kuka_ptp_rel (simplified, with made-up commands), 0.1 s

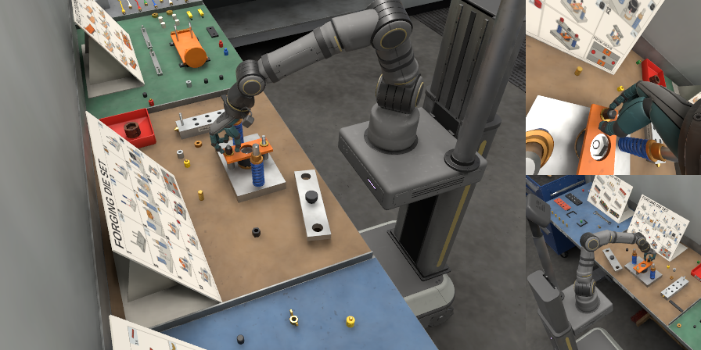R joints -43 24 -53 101 13 40 15, 523 -29 87, -17 8 -98, 87 -45 -19, 16, tips 12 19 104, 13 60 105, 6 36 62. Torso joints 520. Base. Camera 691 847 825, -20 -70 -69, -94 33 -5

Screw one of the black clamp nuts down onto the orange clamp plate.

PTP_REL {A1 7.41, A2 0.34, A3 6.00, A4 -1.82, A5 6.14, A6 3.34, A7 -17.50}
GRIP(16.9)
